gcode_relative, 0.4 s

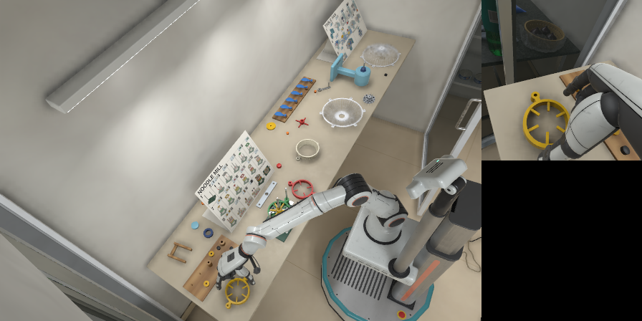R 526 577 56, -17 23 -96, 81 59 0, 88, tips 21 -8 177, 21 141 178, 9 62 105, -14 57 94, -30 55 85. Base. Camera 88 814 1527, 41 -44 -80, -85 -50 -16

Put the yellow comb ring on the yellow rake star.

G91 G1 X-8.8 Y10.5 Z-29.1 A0.0 B0.0 C0.0 S87.4
